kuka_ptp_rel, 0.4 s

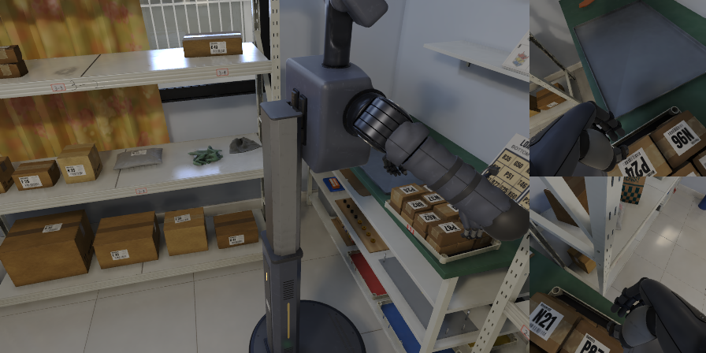R joints 49 44 -82 108 35 -85 161, 483 -190 166, 28 40 -87, 9 -91 -40, 14, tips 15 32 124, 21 61 125, 4 62 125, -12 62 122, -28 64 110. L joints 50 44 -84 108 36 -85 163, 483 186 167, 28 -41 -87, -9 -91 40, 13, tips 15 -32 124, 21 -61 125, 4 -61 125, -13 -62 122, -27 -64 109. Torso joints 923. Base. Camera -389 -889 940, 21 83 -52, 96 -27 -4

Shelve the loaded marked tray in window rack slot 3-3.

R: PTP_REL {A1 0.57, A2 -3.63, A3 0.28, A4 -11.03, A5 0.69, A6 5.60, A7 -4.89}
R: GRIP(14.6)
L: PTP_REL {A1 0.05, A2 -2.37, A3 0.91, A4 -10.76, A5 0.85, A6 6.18, A7 -5.83}
L: GRIP(13.9)
